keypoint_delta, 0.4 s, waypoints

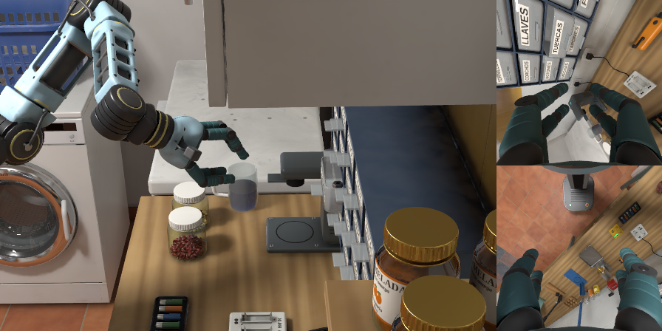R -430 498 925, 0 100 0, 72 0 70, 112, tips 19 -66 131, 19 66 131, -19 66 131, -19 -66 131. L -48 667 1157, 77 58 27, -50 81 -32, 29, tips 19 22 131, 19 -23 131, -19 -23 131, -19 23 131. Camera 716, -1 50 86, 100 2 0

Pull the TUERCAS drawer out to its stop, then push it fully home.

R500500500501500500501500500 L528583479567403500530376475t500500500i500500500m500500500r500500500
